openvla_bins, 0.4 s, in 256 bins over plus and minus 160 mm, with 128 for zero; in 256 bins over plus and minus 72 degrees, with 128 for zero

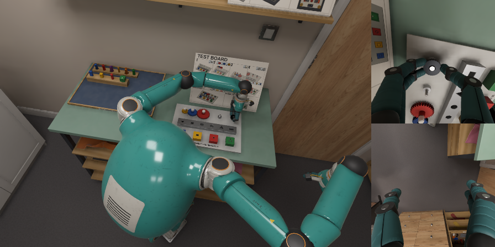R 488 271 844, -6 60 80, 17 -78 60, 126, tips 0 -75 146, 12 74 147, -12 74 147. L 281 -39 1275, -5 60 80, -2 80 -60, 26, tips 0 22 145, 12 -21 146, -12 -22 146. Base. Camera 1824, 5 -60 -80

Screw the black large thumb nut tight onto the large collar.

128 128 128 128 128 128 255 128 128 128 128 128 128 128 128 128 127 128 128 124 177 194 22 128 128 128 128 128 128 128 128 128 128 128 128
